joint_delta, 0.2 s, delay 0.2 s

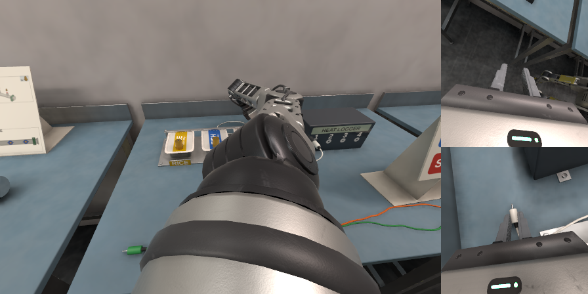R joints -47 72 47 47 -136 94 110, 15 -792 17, -62 -17 -77, -27 96 0, 15. L joints 62 39 -41 66 -87 89 -43, 570 221 105, 12 -63 -77, -89 -41 20, 32. Torso joints 417. Base. Head -77 38. Camera 59 -84 423, 17 -77 -61, -98 -22 0

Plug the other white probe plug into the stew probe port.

R450488613545462532492486 B500500500
